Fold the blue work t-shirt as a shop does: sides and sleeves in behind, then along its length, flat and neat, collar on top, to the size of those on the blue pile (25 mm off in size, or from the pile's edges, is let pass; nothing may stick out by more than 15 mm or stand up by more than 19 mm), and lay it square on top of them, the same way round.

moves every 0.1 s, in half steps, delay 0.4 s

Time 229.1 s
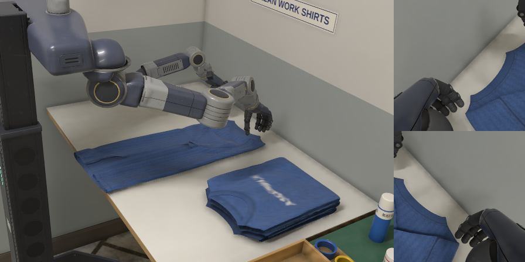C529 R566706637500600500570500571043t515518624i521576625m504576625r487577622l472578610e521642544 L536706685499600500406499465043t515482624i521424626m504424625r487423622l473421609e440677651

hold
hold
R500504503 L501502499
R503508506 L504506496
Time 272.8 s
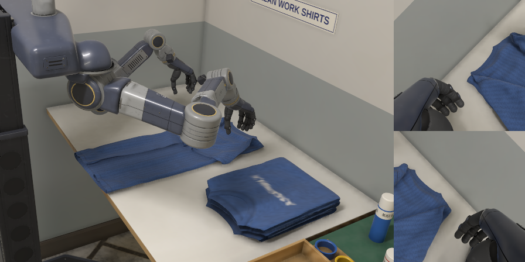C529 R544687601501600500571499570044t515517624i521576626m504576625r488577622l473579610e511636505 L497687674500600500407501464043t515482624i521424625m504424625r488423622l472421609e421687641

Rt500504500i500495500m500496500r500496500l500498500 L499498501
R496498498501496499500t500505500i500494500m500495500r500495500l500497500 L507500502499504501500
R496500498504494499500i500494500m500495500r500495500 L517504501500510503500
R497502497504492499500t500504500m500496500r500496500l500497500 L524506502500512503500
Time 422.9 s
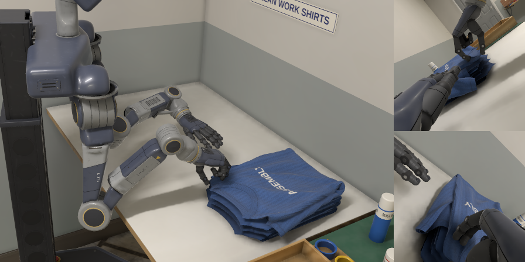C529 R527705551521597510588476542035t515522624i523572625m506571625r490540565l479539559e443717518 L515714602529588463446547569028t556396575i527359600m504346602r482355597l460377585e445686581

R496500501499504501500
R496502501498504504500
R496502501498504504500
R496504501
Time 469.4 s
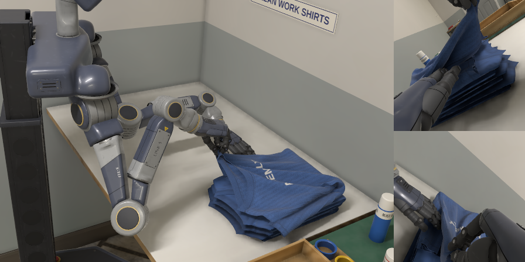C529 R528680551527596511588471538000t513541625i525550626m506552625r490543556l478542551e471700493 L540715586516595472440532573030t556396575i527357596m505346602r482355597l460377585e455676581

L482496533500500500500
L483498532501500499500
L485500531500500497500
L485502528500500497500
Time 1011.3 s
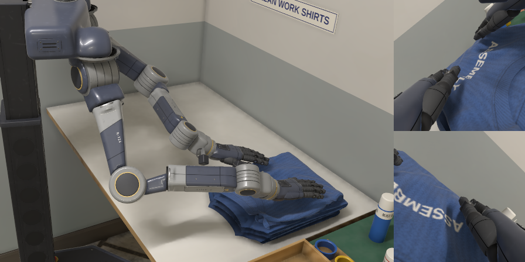C529 R582709524532593517582464544031t555604574i527645595m504654602r482645597l461623585e469675493 L546709559535594508409535480029t556396575i527357597m504347602r482355598l460377585e471658622

R489506494 L483506488
R492508497 L489506494
R494508500 L493508498
R496510501 L496510501
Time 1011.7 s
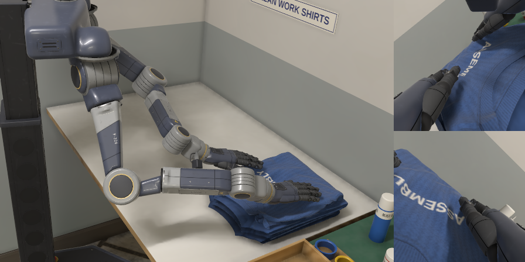C529 R579711522532593517582464544031t555604574i527645595m504654602r482645597l461623585e466677493 L542711555535593508409536478029t556396575i527357597m504347602r482355598l460377585e470658618

R497512503 L499512501
R497514503 L499516501
R499514501 L497516500
R497516500 L496516501
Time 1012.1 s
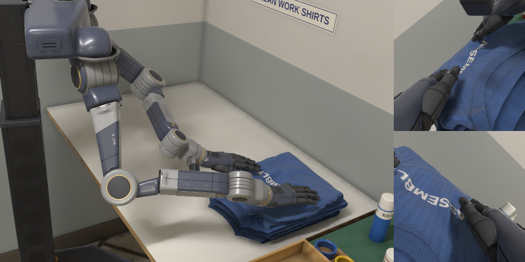C529 R578713522532593517582464544031t555604574i527645595m504654602r482645597l461623585e464677494 L540713553535593508409536477029t556396575i527357597m504347602r482355598l460377585e469659616

R497516500 L497516503
R499516501 L499516501
R499518501m500499501 L499516501
R496518501 L497516500
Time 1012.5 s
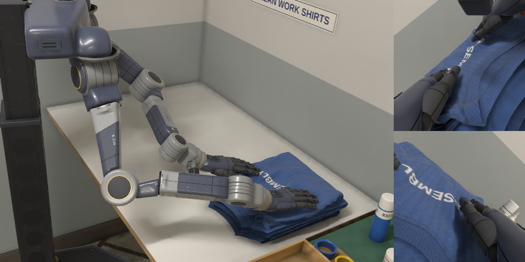C529 R578716522532593517582464544031t555604574i527645595m504654602r482645597l461623585e464678495 L540716553535593508409536477029t556396575i527357597m504347602r482355598l460377585e468660615

R496516501m500497502 L497514500
R499512501m501496504
Ri500499501r500498502 L497506503
Ri500498502m501495506 Lm500502502
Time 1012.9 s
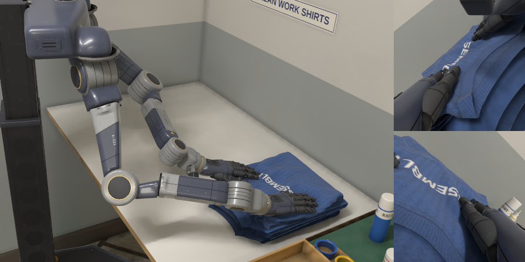C529 R578720522532593517582463544032t555604574i527646595m504655600r482646597l461623585e464679496 L540720554535593508410536477030t556396575i527356597m504346602r482355597l460377585e467661613

Rm501494507r500497503 Li501502501m500502503r500502502
Ri499495504m501494508 Lm500503503
Ri499495504m500493508 Li501503502
Ri499495504m500493508r500497503 Lm500503503r500502502
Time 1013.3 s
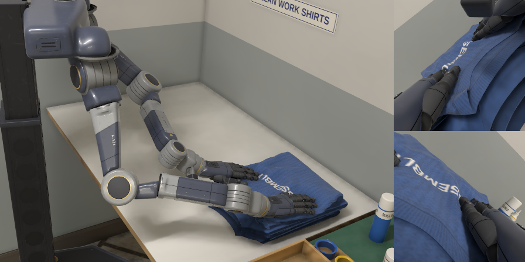C529 R578721522533593518582462544032t555604574i527646594m504656598r482646596l461623585e464680497 L540721553536593509410537477031t556396575i526355596m504345600r482354596l460377585e466661612

Ri499496504m500493508 L499504501m500503504
Ri500497504m500493508 Li500502503r500502502
Rr500498503 Li500503504
R496506501m501492508 L497500503m500504504r500502503
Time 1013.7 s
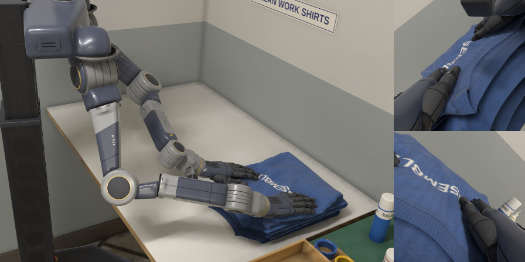C529 R578721522534592518582462544030t555604574i527643596m504655600r482645597l461623585e464680497 L540721553536593509410537477030t556396575i527356595m504346600r482355597l460377585e466661612

R496498501i500497504m501492509 L497494503i500502503
R496490501 L499486501
R497484500i500498503e506488483 L499480501
R497478500i500500501r500499501 L496476501
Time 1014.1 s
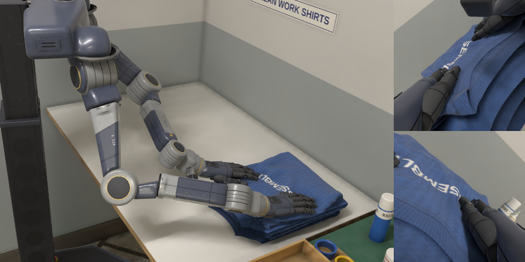C529 R578720522534592518581462544030t555604574i526643597m504655600r482645597l461623585e464680497 L540721553536593509410537477030t556396575i527357596m504346601r482355597l460377585e466661612

R496474501i500501499m500496504r500501499 L496472501i500499499m500499500r500499498
R497470503i500502497m500498502r500502498 L499468501i500498498m500498498e511486503
R499466501i500502497m500500499 L499468501m500498498r500498498e513484505
R497464500500498500500m500503496 L497466503500502500500m500498497
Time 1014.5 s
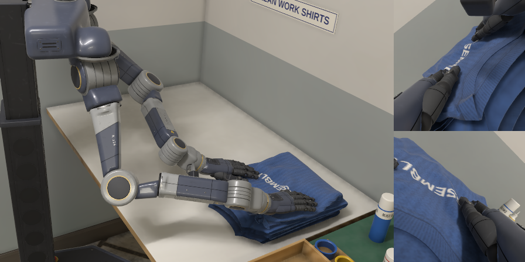C529 R578718522533593517582463544027t555604574i526640600m505650605r482643600l461623585e464679496 L540718553535593509410536477027t556396575i527358599m504349604r482357600l460377585e467661614

R494464500500496500500m500505494 L496464504m500497496
R494462497500496500500 L494462503500502500500m500497496
R494462497500496500500m500503497 L494464503500504500500
R494462497500496500500 L494464503500504500500
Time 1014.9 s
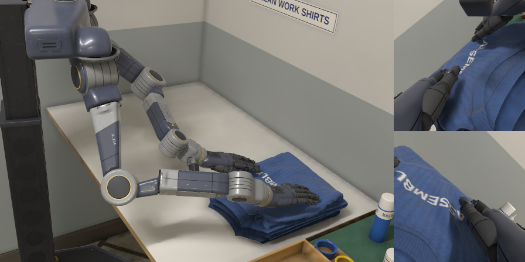C529 R578712522532593517582464544026t555604574i526642597m505648608r482645598l461623585e464677494 L540711553535593508409536478028t556396575i527356597m504349605r482355597l460377585e469659616

R494460497499494501500 L496464504501504501500
R493460496499490501500 L494464505500506503500
R492462497499488501500 L494464505500508503500
R490462495499488501500e512474478 L496466507500508503500
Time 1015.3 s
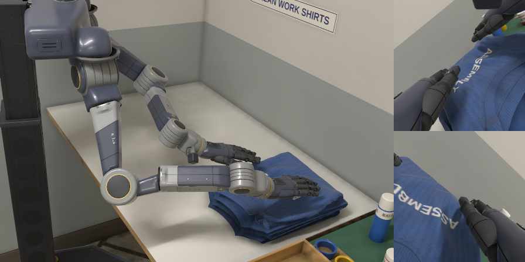C529 R577704521531593518581464547029t555604574i526643597m505653602r482645598l461623585e465676491 L539704554535593507409536480028t556396575i527356597m504349605r482355597l460377585e471658619

R489460494499488501500 L494466505500508503500
R487460493497488503500 L494466505500506503500
R487460493497488503500 L493466507500506503500e511486514
R486460491500488503500 L494466508500508503500e511484517
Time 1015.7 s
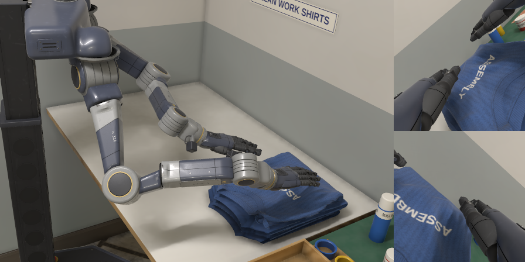C529 R576696520529594519577465553029t555604574i526643597m505653602r482645598l461623585e467672488 L538696554534594506407534484028t556396575i527356597m504349605r482355597l460377585e472656623

R485462490500488503500 L494466508500508503500
R485464490499488501500 L494468508498506504500
R482464490499490501500 L493470510498506504500
R482464490499490501500 L493470510500508503500
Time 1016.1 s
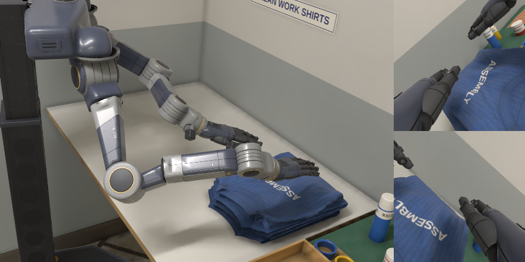C529 R574687518525595520573468561029t555604574i526643597m505653602r482645598l461623585e469667484 L537689555532595504406532489028t556396575i527356597m504349605r482355597l460377585e474654626

R482466490497488503500 L491470508500508503500
R482466490497488503500 L493472510500506503500
R482468487499490501500 L493474510500506503500
R482470487499492501500 L494476508500506503500
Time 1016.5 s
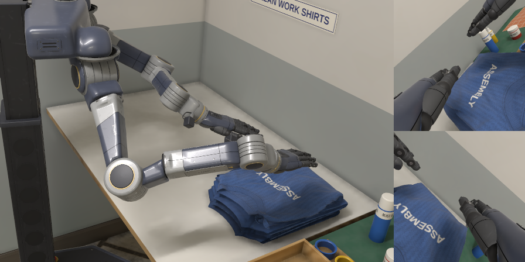C529 R570680515522595521568469567029t555604574i526643597m505653602r482645598l461623585e470663481 L536682557529596502405529494028t556396575i527356597m504349605r482355597l460377585e476652630

R481472488500490503500 L494478508500506503500
R480472491499490501500 L493478510500506503500
R482474490499492501500e502478487 L494480511e507488513
R482476490499492501500 L494482508499504501500
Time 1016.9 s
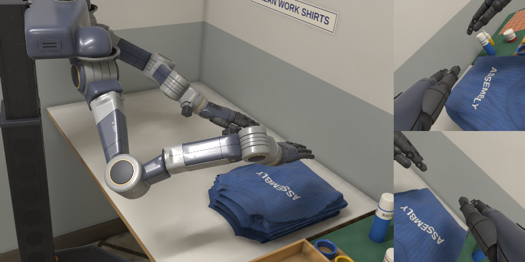C529 R567673512519596521562471573029t555604574i526643597m505653602r482645598l461623585e471659478 L535677559527596501404527499028t556396575i527356597m504349605r482355597l460377585e476651634

R482478490499492501500 L493484507500506503500
R483480491499494501500 L494486508
R485482492499494501500 L494488508500504500500
R489486494 L494490505
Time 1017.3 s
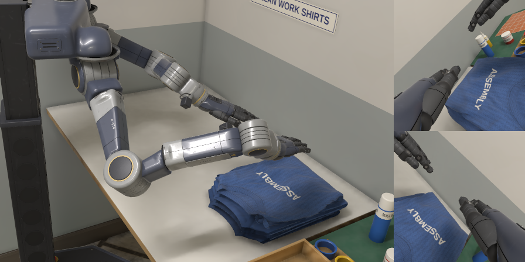C529 R563668510517596522558473577029t555604574i526643597m505653602r482645598l461623585e471655476 L534672560526597499403526503028t556396575i527356597m504349605r482355597l460377585e477649636

R493492498
hold
hold
hold
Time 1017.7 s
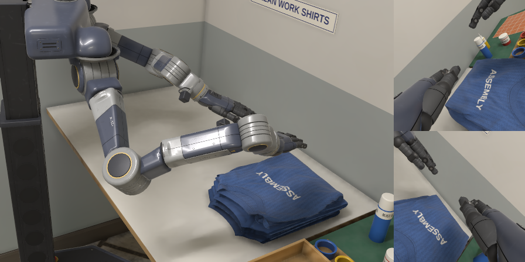C529 R560664508515597521554474580029t555604574i526643597m505653602r482645598l461623585e471652474 L534670562525597499403525506028t556396575i527356597m504349605r482355597l460377585e478648638

hold
L499500501
R499498501
hold
R499498501500498500500
hold
R497498503500500500500
R498500504500502500500 L500500503
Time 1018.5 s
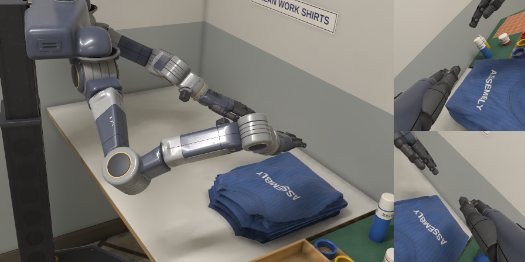C529 R560663507515597521554474580029t555604574i526643597m505653602r482645598l461623585e471652474 L534670562525597499403525506028t556396575i527356597m504349605r482355597l460377585e478648639

R504506507500504500500 L504506502
R510510510501504499500 L508510500500498500500
R512514513501506499500 L511512500500496497500
R512516513501508499500 L513512499500496497500
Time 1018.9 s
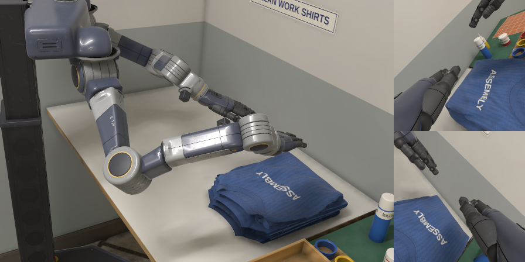C529 R560663507514597522553474580029t555604574i526643597m505653602r482645598l461623585e472651474 L534670562525597499403525506028t556396575i527356597m504349605r482355597l460377585e478648639

R511516514501508499500 L513514499500496497500
R512518516500508497500 L513516499500496497500
R514520517502508496500 L513518499499496496500
R516522517503508497500 L516518499499496496500
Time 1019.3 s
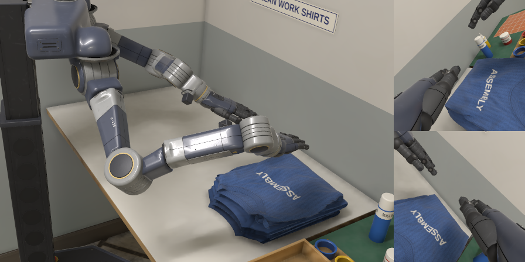C529 R563666509515596522556473578029t555604574i526643597m505653602r482645598l461623585e472653475 L536672562525597499403525505028t556396575i527356597m504349605r482355597l460377585e477648638

R516522517501508499500 L516520499500496497500
R515526516501510499500e500512508 L516522499500496497500
R515526516502510496500e497514508 L516524499500494494500
R515526516502510496500 L516524499500494494500
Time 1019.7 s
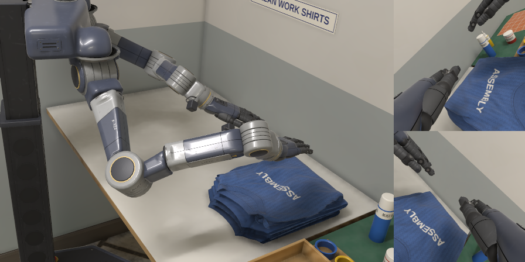C529 R566670512518596522560471574029t555604574i526643597m505653602r482645598l461623585e472657477 L539675561527596500404527502028t556396575i527356597m504349605r482355597l460377585e477649636

R516528517503510497500 L516524499499496496500
R516530517503510497500 L514526500499496496500
R515532516502512496500 L514528500500494494500
R515532516502512496500 L513528499502494496500e499500484
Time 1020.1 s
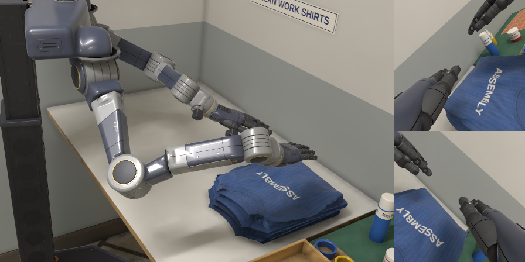C529 R570676516521595522565470570029t555604574i526643597m505653602r482645598l461623585e472660479 L544681561529596501404529498028t556396575i527356597m504349605r482355597l460377585e476651634

R515530516503510497500 L511528498499494496500e499500484
R514532515503510497500 L513528499499494496500
R514532515502512496500 L511530500499494496500
R512534513500512497500 L510528502500494494500
